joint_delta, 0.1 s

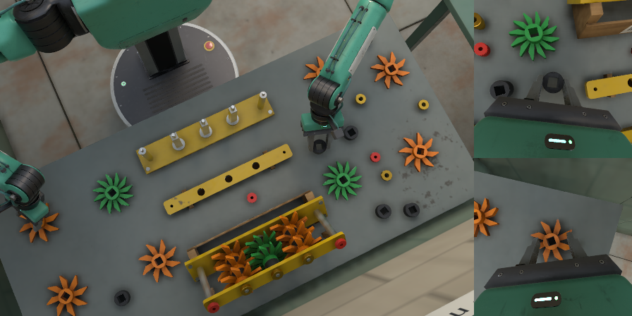R joints 115 92 -130 125 50 -83 -77, 431 -556 66, 23 -44 -87, -90 -44 -1, 57. L joints 84 63 -101 117 58 -54 -134, 589 287 47, 48 -15 -86, -30 -95 -1, 40. Torso joints 627. Base. Camera 712 -60 1367, -14 8 -99, 43 90 1

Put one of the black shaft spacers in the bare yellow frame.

R500500500500500500500499 L532495523547520440535490 B500500500
